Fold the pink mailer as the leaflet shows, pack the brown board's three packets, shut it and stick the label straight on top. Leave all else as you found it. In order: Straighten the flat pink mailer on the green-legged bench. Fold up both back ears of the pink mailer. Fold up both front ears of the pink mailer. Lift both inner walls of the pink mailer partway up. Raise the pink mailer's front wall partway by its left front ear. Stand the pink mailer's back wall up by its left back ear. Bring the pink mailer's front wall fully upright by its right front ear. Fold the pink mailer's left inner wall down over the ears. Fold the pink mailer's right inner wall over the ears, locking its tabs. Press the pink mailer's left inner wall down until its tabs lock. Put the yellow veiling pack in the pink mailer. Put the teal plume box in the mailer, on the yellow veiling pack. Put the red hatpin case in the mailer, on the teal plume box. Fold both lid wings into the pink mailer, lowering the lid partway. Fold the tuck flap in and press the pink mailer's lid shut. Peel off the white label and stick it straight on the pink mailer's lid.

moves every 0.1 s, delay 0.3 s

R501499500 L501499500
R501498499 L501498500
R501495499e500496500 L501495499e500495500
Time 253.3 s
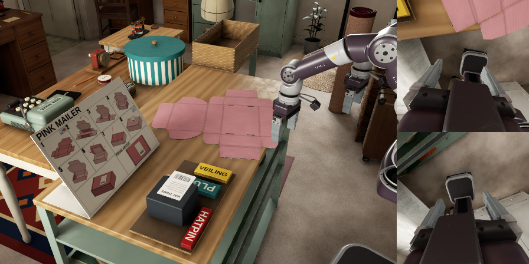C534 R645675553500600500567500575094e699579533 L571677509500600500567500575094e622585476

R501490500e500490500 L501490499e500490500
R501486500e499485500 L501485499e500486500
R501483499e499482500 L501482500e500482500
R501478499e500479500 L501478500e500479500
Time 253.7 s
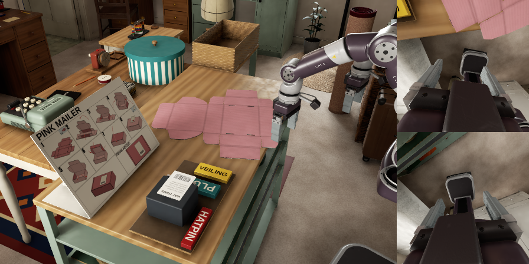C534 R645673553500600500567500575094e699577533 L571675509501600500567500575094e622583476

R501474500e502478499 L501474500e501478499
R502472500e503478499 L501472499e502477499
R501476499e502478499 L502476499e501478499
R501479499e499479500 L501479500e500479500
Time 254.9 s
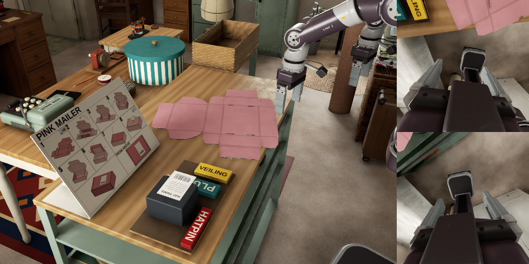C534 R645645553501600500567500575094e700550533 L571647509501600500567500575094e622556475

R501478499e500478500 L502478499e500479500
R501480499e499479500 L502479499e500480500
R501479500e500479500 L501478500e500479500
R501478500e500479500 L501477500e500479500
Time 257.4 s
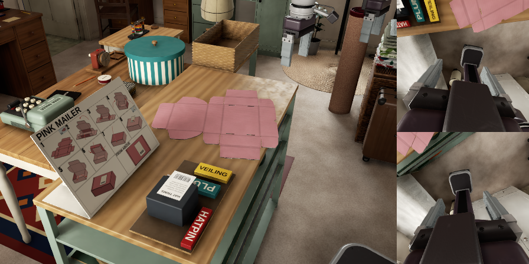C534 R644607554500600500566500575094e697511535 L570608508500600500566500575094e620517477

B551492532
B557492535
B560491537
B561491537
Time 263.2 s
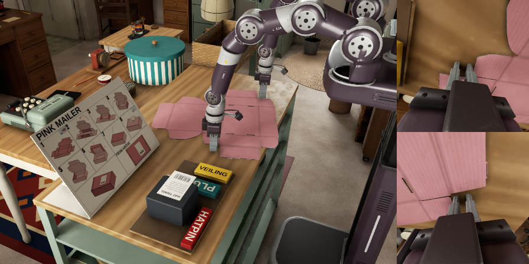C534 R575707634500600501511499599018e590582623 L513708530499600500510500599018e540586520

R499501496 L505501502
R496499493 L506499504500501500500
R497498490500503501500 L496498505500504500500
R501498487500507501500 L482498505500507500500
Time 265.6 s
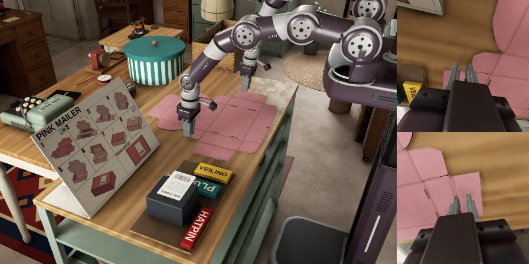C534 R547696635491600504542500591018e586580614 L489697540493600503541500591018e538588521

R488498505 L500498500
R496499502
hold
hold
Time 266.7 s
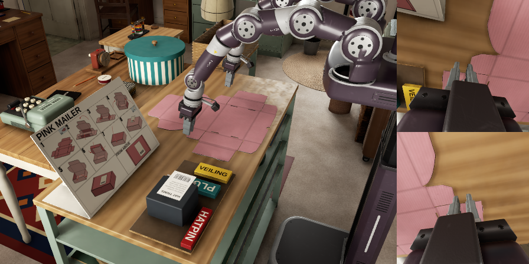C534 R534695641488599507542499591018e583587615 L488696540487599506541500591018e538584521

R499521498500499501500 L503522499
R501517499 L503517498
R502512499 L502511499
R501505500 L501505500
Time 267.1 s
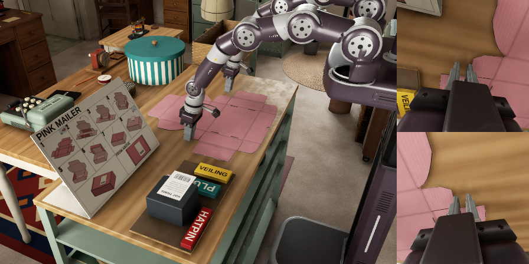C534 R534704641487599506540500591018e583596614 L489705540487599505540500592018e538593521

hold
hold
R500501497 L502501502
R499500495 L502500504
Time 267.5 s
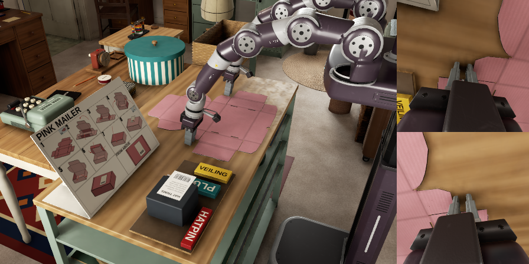C534 R534707641487599506540500591018e584599614 L490707540487599506540500592018e539596521

R499499493 L503500505
R499498493 L504498505
R499489494499500500500 L504489505
R498478493 L504478506
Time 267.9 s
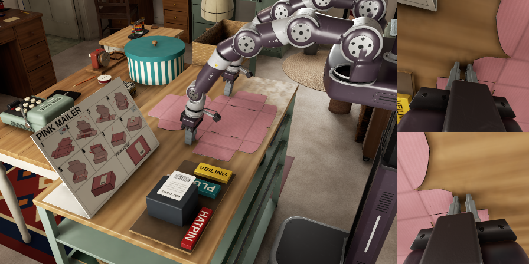C534 R533707639487599506540499592018e583599614 L490707541487599505541500591017e539596522

R497472488 L506472511
R496474485 L508474513501500499500
R499493494 L504493504
R504514506 L499514493
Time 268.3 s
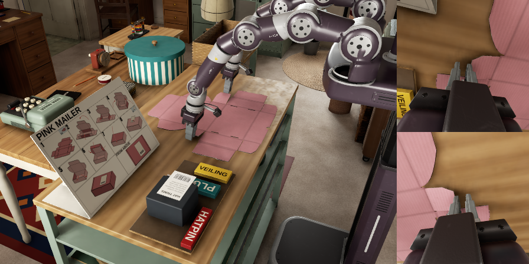C534 R532700638487599506540499592016e582591612 L491700543486599505540501592016e539588523

R506523511 L496523488
R506520511500500500500 L495520488
R505511508 L497510491
L500502495
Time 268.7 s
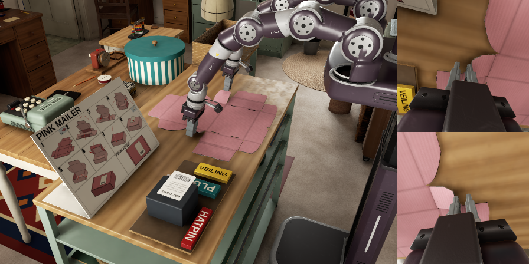C534 R533700638487599506540500592017e582591613 L491701542487599505540500592017e539588523

hold
hold
R501500500
L501500500
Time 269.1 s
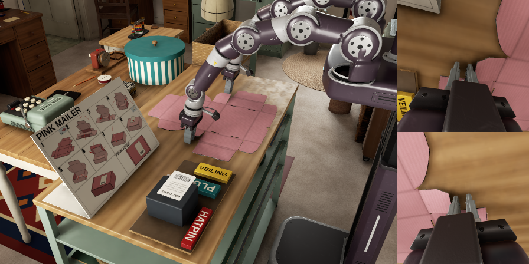C534 R534705641487599506540500592018e583597615 L489705539487599506540500592018e538593521

hold
hold
R501498500
R501498500
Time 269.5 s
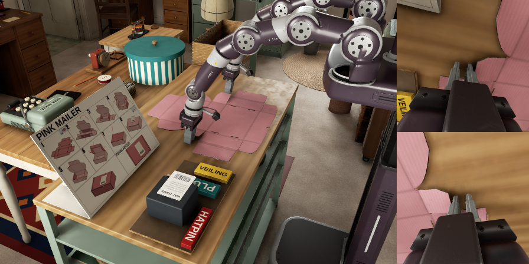C534 R534705641487599506540500592018e583597615 L489706540487599506540500592018e538594521

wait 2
R500500497 L502500501
R499501495 L503501504
R498501494 L504501505
R498499494 L504499505
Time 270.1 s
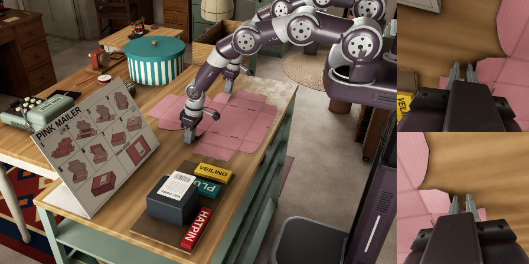C534 R534705641487599506540500592018e583597614 L490706540487599506540500592018e538594521

R499495494 L503495504
R500491495 L503491504
R499486493499499501500 L504486506
R498483490 L505483508
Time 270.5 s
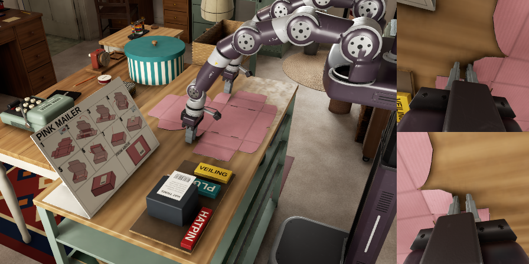C534 R533706639487599506540499592017e583597613 L491706542487599506540500592018e539594522

R497483488 L506483511
R496484486 L507484513
R495486484 L508486514
R494490483 L509490516501500500500
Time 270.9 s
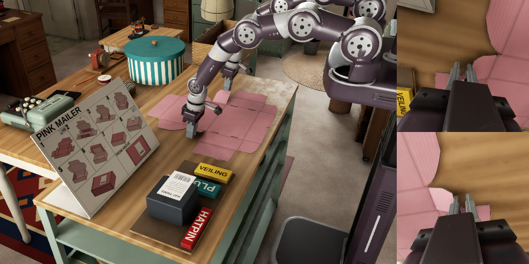C534 R532699636486599506540500592017e582590612 L492700544487599505540500592017e540587524

R494501481499500500500 L509500518
R492509479 L510509520501500499500
R490507474499500500500 L512507525
R487503468498499500500 L515503531501500500500
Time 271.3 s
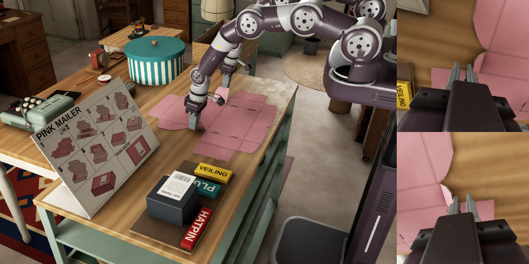C534 R530694631486599506540500592018e581586609 L494695549487599506540500592018e541583527

R489510470 L514511528501500500500
R490518474 L511518524
R492519483499500501500 L507518517
R497515489 L505515510501500500500
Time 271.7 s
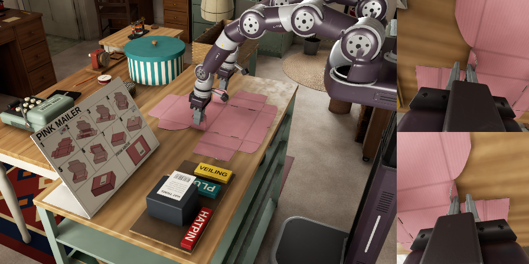C534 R524696619487599504540502592018e577590601 L499697561488599507540499592018e545587535

R500511494 L504511504
R501508497 L503507501
R501504499 L502504500
R502498502 L501500497
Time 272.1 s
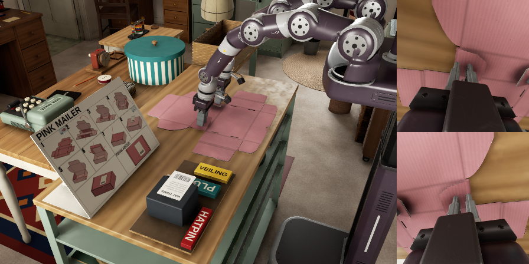C534 R521703613487599503540503592018e577596598 L502704568488599507540498592018e547594537

R508480515 L495481484
R517460529501500500500 L490461468499500500500
R532460535501500499500 L496459454498500500500
R548474531501500497500 L511474444497500499500
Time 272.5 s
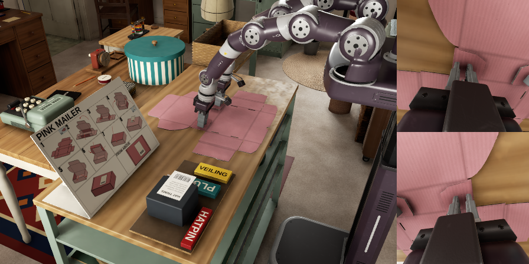C534 R522704613486599503539503592018e577595600 L502705567488599508540497592018e546593536

R560490516500500496500 L530490445497500497500
R567500500499500495500 L545500450497500496500
R570505492499500495500 L553505454497500496500
R571506490499500495500 L555506455497500495500
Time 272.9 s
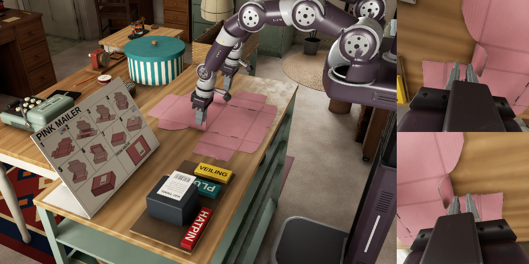C534 R534692625487599504539502592018e581579607 L501692551488599506540499592018e543577528

R571506489498500494500 L556506455497499495500
R568506490498500494500 L553505457497499495500
R551504493499500496500 L540504468498500496500
R532502495499500498500 L525502480
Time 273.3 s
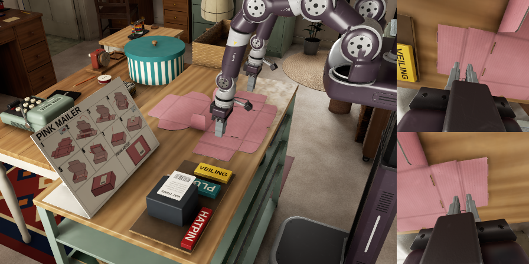C534 R566693623494600502539501592018e591569611 L524694528495600502540500592018e545568519

R517501497499500498500 L512501490499500499500
R508500499 L505500495
hold
hold
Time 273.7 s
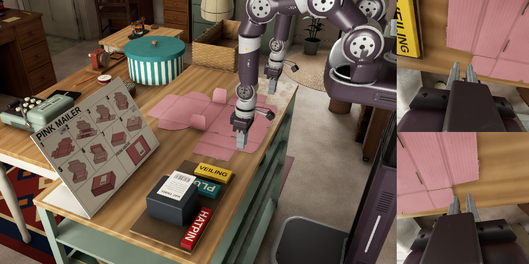C534 R584695621499600500540500592018e595568614 L539695517499600501540500592018e546568515

hold
hold
hold
R501500499
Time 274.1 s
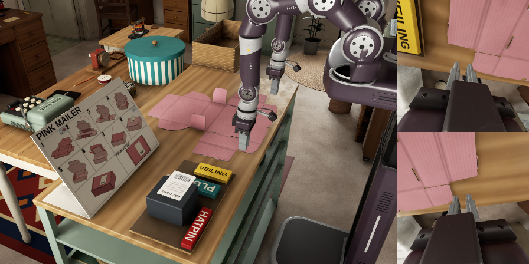C534 R585695620500600500539500592018e595568614 L540696516499600500540500592018e546568514

hold
R500500500
hold
hold
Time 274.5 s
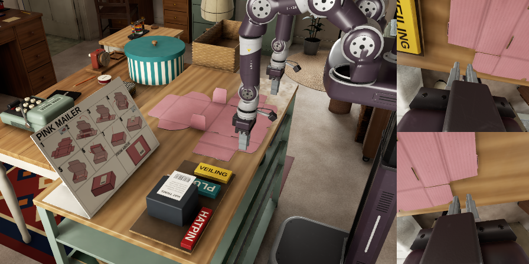C534 R585695620500600500540500592018e595568614 L540696516499600500540500592018e546568514

hold
R500510497 L501510501
R499521496 L501521503
R498525496 L502526504
R497524496 L501524504
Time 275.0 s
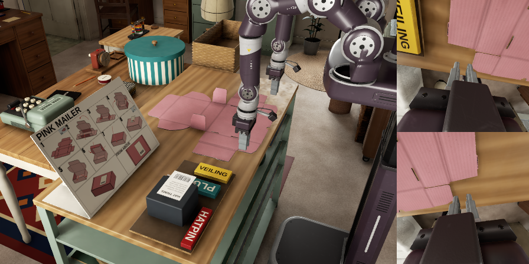C534 R585695620500600500540500592018e595570614 L540696516499600500540501592018e545569515

R499519497 L501519502
R501511499 L501512500
R501505499
hold
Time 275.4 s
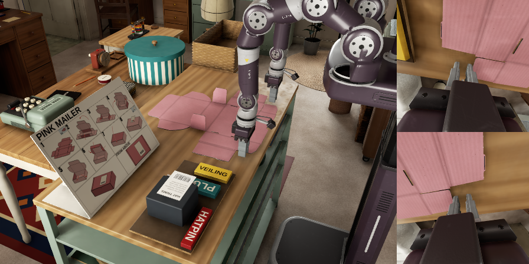C534 R584706619500600500540500592018e593580613 L540707518500600499540501592018e544580517

L502506500500500499500
hold
hold
R500502497 L503503502
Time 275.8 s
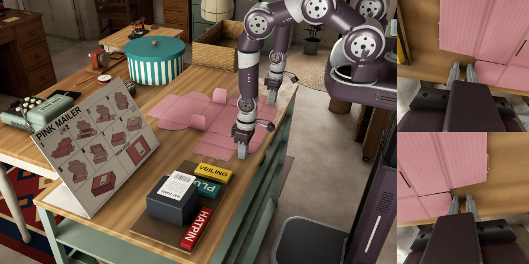C534 R584707619500600500540500592018e592580614 L540707518500600500540500592018e544580516

R499500495 L504500504
R498500494 L504500505
R497498494 L503498505
R497489494 L503489504
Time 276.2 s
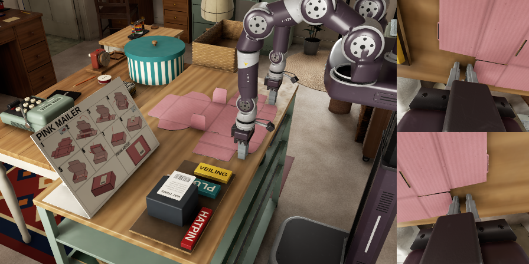C534 R584707618500600500540500592017e592580613 L540707518500600500540500592017e544580517

R497479493 L504479505
R495472489 L507472510
R495474487500500500500 L508474512
R498493495 L504494504e499494504
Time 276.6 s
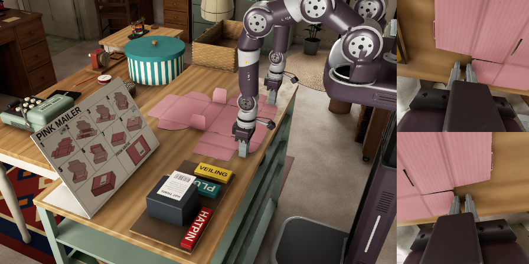C534 R584706617500600500540500592015e591578612 L541706520500600500540500592015e545578518

R503514507 L499515492e488515496
R505522513 L496523487
R505519512 L496519488
R504511507 L497511491
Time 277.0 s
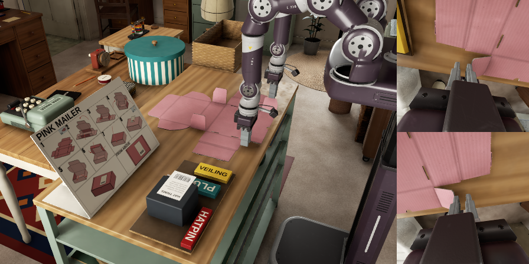C534 R583698614499600501540500592016e590572611 L542698522500600500539500592016e546572520

R503504503
L501500498
hold
hold
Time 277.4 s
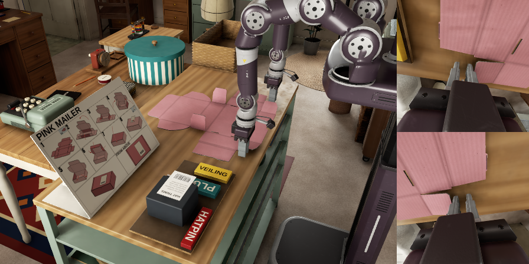C534 R584705619500600500540500592018e592578614 L540705518501600500540500592018e543577517

hold
hold
R500500497 L502500502
R499501495500499500500 L504501504500500501500
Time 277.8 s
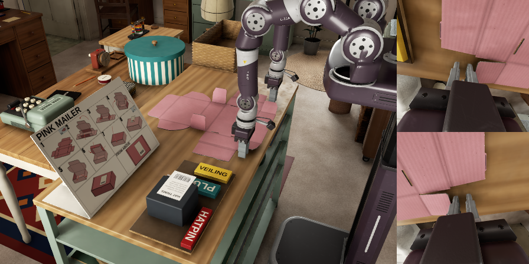C534 R584705619500600500540500592018e592578614 L540706518500600500540500592018e543578516

R498501494 L504501505
R498500494 L504499505
R499496495e504498494 L503495505e500499503
R499491496e504493494 L503492504e503493504
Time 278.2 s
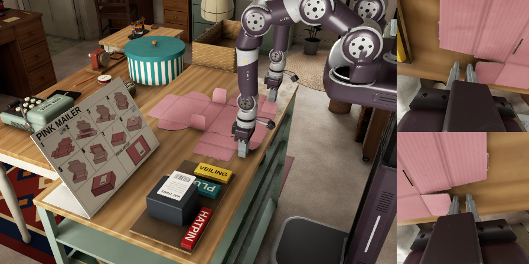C534 R584706618500600500539500592018e591579613 L541706519499600500540500592018e544578518

R498486493 L503487506
R497484491 L505484508
R496484488 L506484511
R495484486 L507484513
